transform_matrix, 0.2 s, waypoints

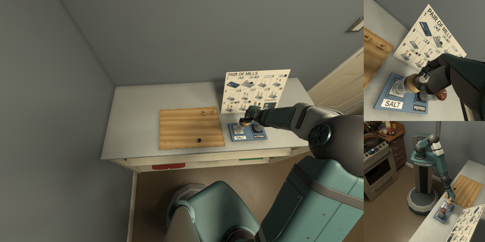R 494 392 182, 7 -5 -100, 68 74 0, 18, tips 15 30 124, 24 62 125, 7 63 125. Base. Head 62 62. Camera -30 230 885, 22 42 -88, 88 -47 0
matrix: -0.734 0.676 0.066 0.494 0.674 0.737 -0.054 0.392 -0.085 0.005 -0.996 0.182; gripper: 0.018; thumb: 0.015 0.030 0.124; index: 0.024 0.062 0.125; middle: 0.007 0.063 0.125
base: 0.000 0.000 0.000
head: 1.083 1.081

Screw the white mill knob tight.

matrix: -0.503 0.862 -0.055 0.495 0.855 0.506 0.115 0.391 0.126 0.011 -0.992 0.182; gripper: 0.003; thumb: 0.016 0.039 0.122; index: 0.023 0.058 0.124; middle: 0.006 0.059 0.123
